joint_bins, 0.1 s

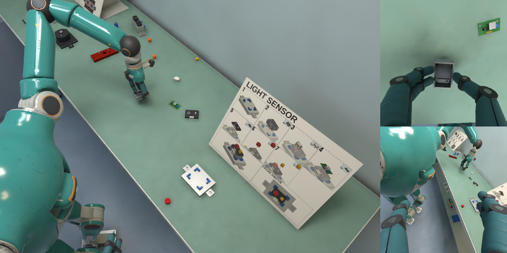R joints 46 70 32 121 144 -97 36, 299 -229 258, -15 85 -51, 85 37 37, 126, tips 0 -75 146, 12 74 147, -12 74 147. L joints 56 127 -41 123 -65 67 -37, 358 440 59, 1 1 -100, 53 -85 0, 34, tips 0 25 145, 12 -26 147, -12 -26 147. Torso joints 394. Base. Camera 516 -367 956, 3 57 -82, 100 -5 0

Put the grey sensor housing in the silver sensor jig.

128 128 128 128 128 128 128 255 128 128 128 128 128 128 128 128 128 124 122 146 136 117 130 166 38 128 128 128 128 128 128 128 128 128 128 128 128 128
